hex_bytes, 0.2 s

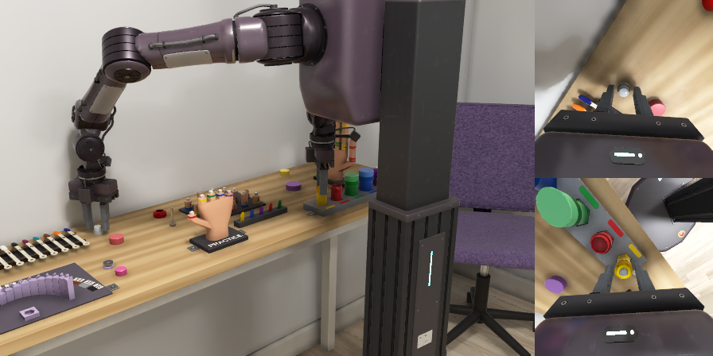R 144 538 1536, 1 100 0, 7 0 -100, 39. L -436 581 1388, 0 100 0, 97 0 -24, 34. Base. Camera 1364, 0 31 95, 100 1 0

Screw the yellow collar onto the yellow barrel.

8008008008088082BBA42800800800800800800B04800800800
